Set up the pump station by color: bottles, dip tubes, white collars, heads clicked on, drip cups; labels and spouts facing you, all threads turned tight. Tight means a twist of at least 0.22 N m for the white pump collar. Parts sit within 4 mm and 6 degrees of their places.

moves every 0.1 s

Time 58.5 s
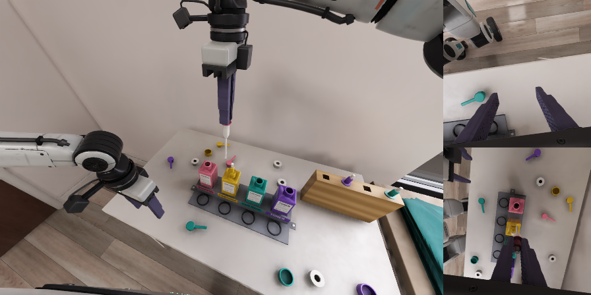C544 R503555332500600499538501593014e559502288 L444616297500600500407500538072e376526274

R457517508
R475521506
R491517503
R498508501
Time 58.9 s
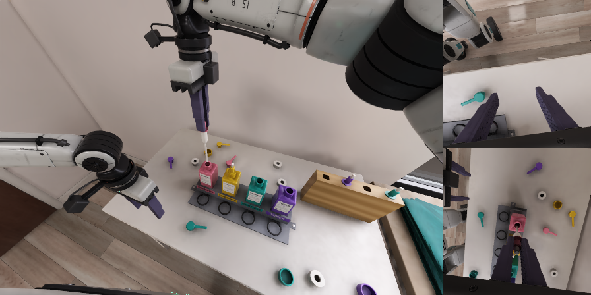C544 R487564334500600500538500593014e546507289 L444616297500600500407500538072e376526274

hold
hold
R501512501
R502527501
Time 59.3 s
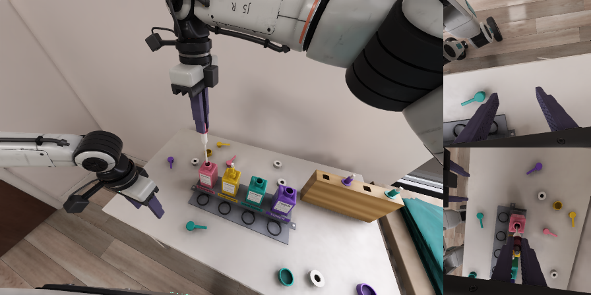C544 R487565335500600500538500593014e547508289 L444616297500600500407500538072e376526274

R501540501
R500548500e506517507
R500549500
R500545500
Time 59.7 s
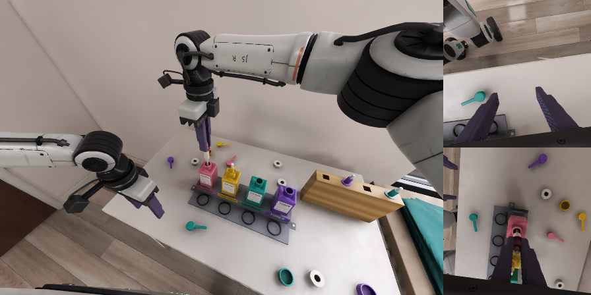C544 R487586335500600500538500593014e549516292 L444616297500600500407500538072e376526274

R500539500
R500533500
R500524500
R500515500
